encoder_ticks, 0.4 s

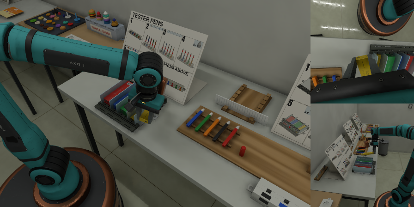R joints 34 -12 119 5 81 -69, 428 -220 96, -7 15 -99, -55 82 16, 33. Base. Camera 155 -769 734, 37 63 -68, 84 -54 -5
2430,1908,3400,2105,2974,1268,33,0,0,2048

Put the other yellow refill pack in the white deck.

2371,1832,3450,2145,3000,1526,23,0,0,2048
